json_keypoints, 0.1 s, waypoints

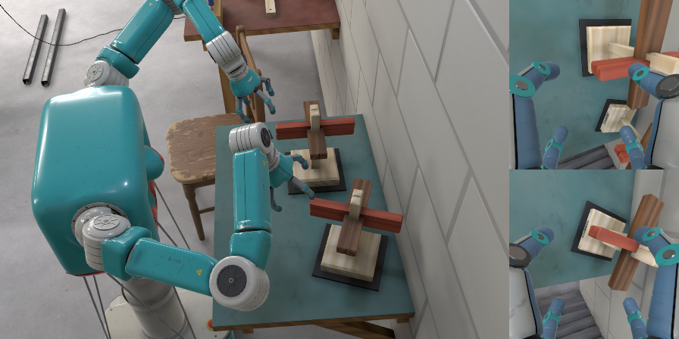R 467 -182 309, 40 10 -91, 59 -78 18, 105, tips 0 -59 123, 59 0 124, 0 59 123, -59 0 123. L 453 144 293, 35 -6 -93, 78 58 26, 92, tips 0 53 123, 53 0 124, 0 -53 123, -53 0 123. Base. Camera 303 -964 1252, 7 67 -74, 98 -19 -8
{"right": {"points": [418.6, -193.0, 418.2, 430.0, -132.7, 297.7, 504.2, -230.4, 320.5], "thumb": [0.0, -59.2, 123.4], "index": [59.2, 0.0, 123.5], "middle": [0.0, 59.0, 123.4], "ring": [-59.2, 0.0, 123.1]}, "left": {"points": [410.6, 150.7, 404.6, 496.6, 176.1, 307.1, 409.7, 111.6, 278.1], "thumb": [0.0, 52.5, 123.2], "index": [52.7, 0.0, 123.5], "middle": [0.0, -52.9, 123.5], "ring": [-52.7, 0.0, 123.0]}, "base": [0.0, 0.0, 0.000]}

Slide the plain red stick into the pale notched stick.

{"right": {"points": [418.5, -192.8, 418.4, 429.6, -132.7, 297.6, 504.2, -230.7, 320.7], "thumb": [0.0, -58.5, 123.2], "index": [58.9, 0.0, 123.3], "middle": [0.0, 58.7, 123.2], "ring": [-59.1, 0.0, 123.0]}, "left": {"points": [396.7, 153.3, 416.7, 482.5, 178.9, 318.9, 395.1, 114.2, 290.0], "thumb": [0.0, 53.1, 123.1], "index": [53.1, 0.0, 123.5], "middle": [0.0, -53.3, 123.4], "ring": [-53.3, 0.0, 123.6]}, "base": [-0.5, 0.0, 0.000]}
